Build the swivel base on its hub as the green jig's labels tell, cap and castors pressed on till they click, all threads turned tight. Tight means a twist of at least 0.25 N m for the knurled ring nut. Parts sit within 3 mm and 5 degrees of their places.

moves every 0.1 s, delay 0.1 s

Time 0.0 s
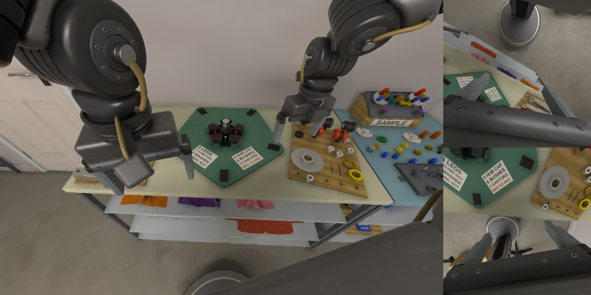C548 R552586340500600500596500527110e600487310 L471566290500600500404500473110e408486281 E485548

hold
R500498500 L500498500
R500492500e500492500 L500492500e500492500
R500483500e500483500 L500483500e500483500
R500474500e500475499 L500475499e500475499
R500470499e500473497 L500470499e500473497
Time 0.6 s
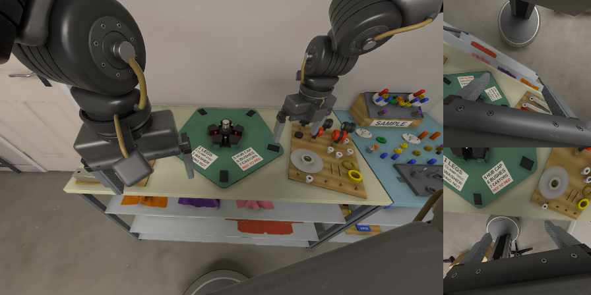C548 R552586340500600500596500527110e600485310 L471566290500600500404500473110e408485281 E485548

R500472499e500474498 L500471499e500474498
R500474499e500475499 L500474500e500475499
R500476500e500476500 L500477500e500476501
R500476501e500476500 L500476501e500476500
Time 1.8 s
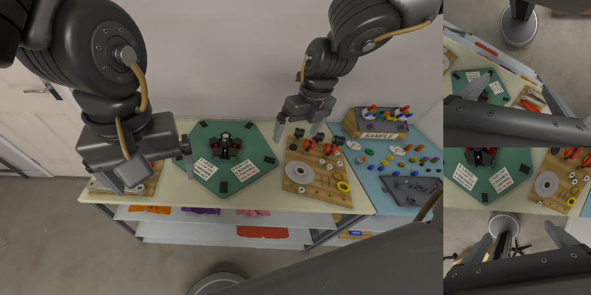C548 R552586340500600500596500527110e600487310 L471566290500600500404500473110e408486281 E485548

hold
B501500497
B504500487
B510500473
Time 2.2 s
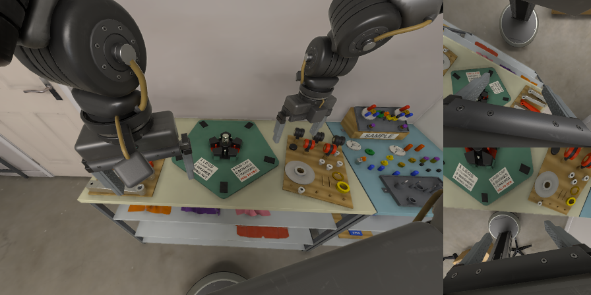C548 R552586340500600500596500527110e601487310 L471566290500600500404500473110e409486283 E485548

B515499458
R502501502 B519499446
B523499435
L502500501 B525498430
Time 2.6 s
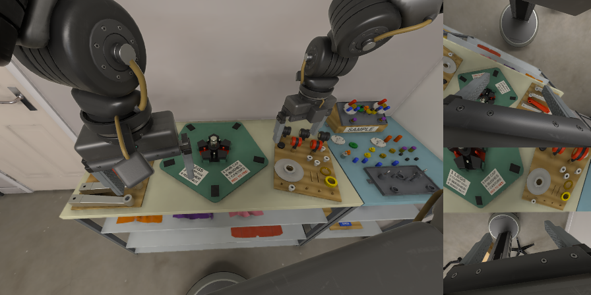C548 R553586340500600500596500527110e602487309 L471566290500600500404500473110e410486285 E485548

R501500500 B527498424
R501500499 B527498423
B527498426
B525498428
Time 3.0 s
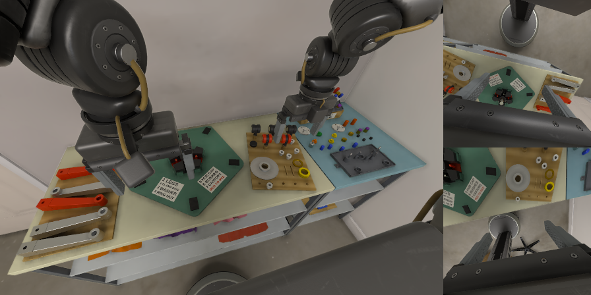C548 R553586340500600500596500527110e603487309 L471566290500600500404500473110e410486285 E485548

B523498436
B519499446
B515499458
B510499470
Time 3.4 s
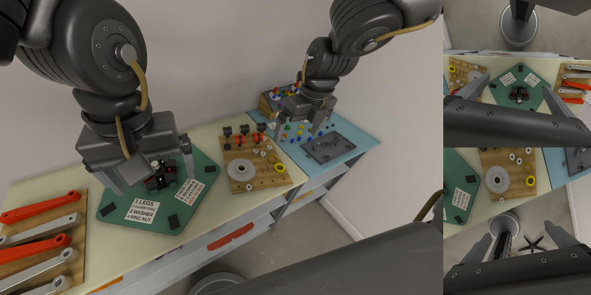C548 R553586340500600500596500527110e601487309 L471566290500600500404500473110e409486283 E485548

R498499499 B505500485
R498499499 B502500489
L498499498 B502500478
L499500499 B503499463
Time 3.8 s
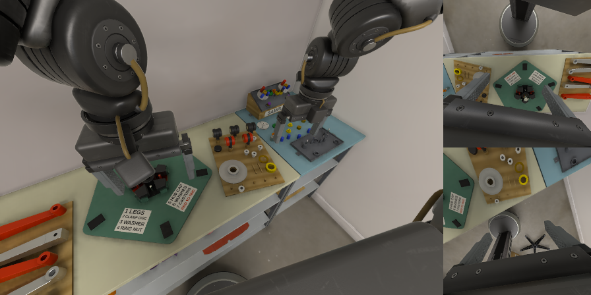C548 R552586340500600500596500527110e601487309 L471566290500600500404500473110e409486283 E485548

B503499457
L504500502 B502499467
B501500484
R498499499 L498499498
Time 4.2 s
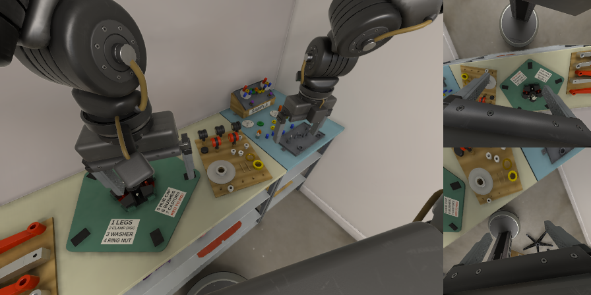C548 R552587340499600500596501527110e599487309 L471566290500600500404500473110e407486281 E485548

hold
L495500498
hold
hold
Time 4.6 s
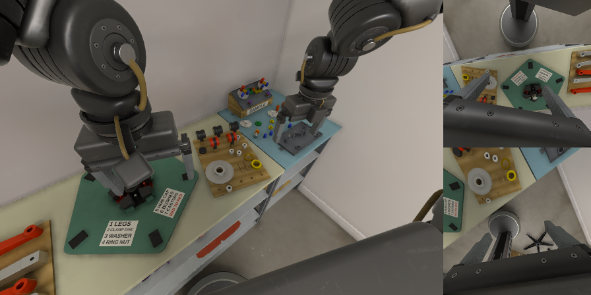C548 R553586340500600500596500527110e601487311 L471566290501600500404501473110e409486282 E485548

hold
hold
hold
hold
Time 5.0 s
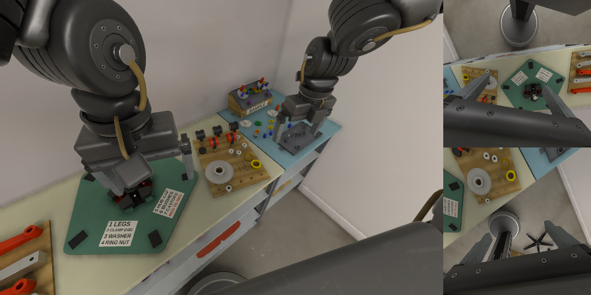C548 R552586340500600500596500527110e599487310 L471566290500600500404500473110e408486281 E485548

E509501
E533503
E566505
E600508
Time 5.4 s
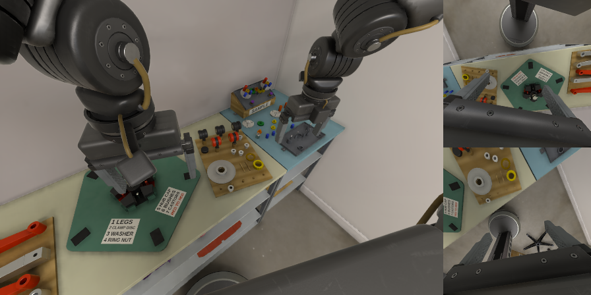C548 R559586337500600500598500520110e605487304 L474566292500600500402500480110e411486287 E489548

E625510
E638511
E635511
E618510
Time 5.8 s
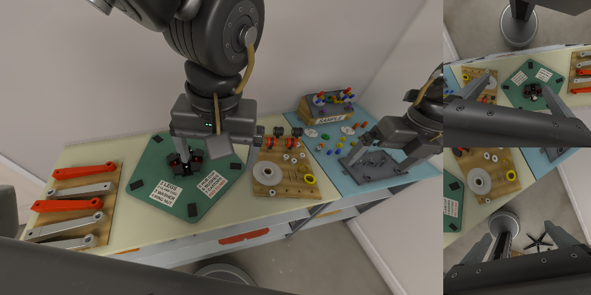C550 R603585296500600500596500471110e627486244 L507565297500600500404500529110e450486323 E517550

E586507
hold
hold
hold
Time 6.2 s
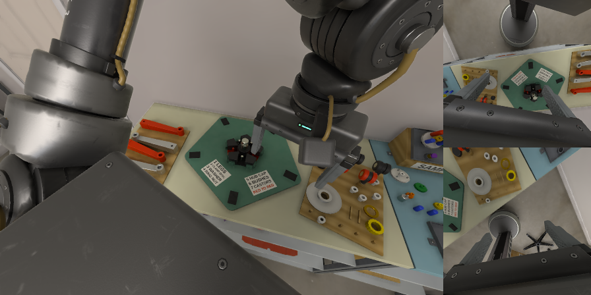C552 R619585256500600500579500439110e624485200 L530565291500600500421500561110e485485335 E538552

hold
hold
hold
hold
R498516499500497500500e513515504
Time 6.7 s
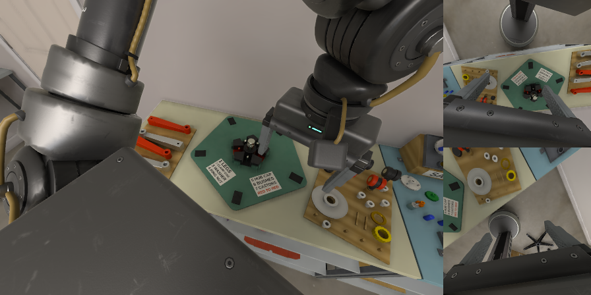C552 R620585254500600500578500438110e623485198 L531565290500600500422500562110e487485336 E539552

R495533498500494500500e526531508
R493555497500490500500e538552514
R493566497500487500500e536556520
R492574496500486500500e529555528
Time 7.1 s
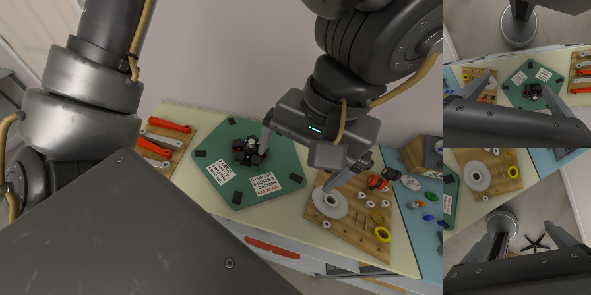C552 R618602253500600500585500447110e635501203 L531565290500600500422500562110e487485336 E539552

R491571497500487500500e520548531
R491560497500490500500e514541526
R493545498500494500500e510533519
R497525499501497500500
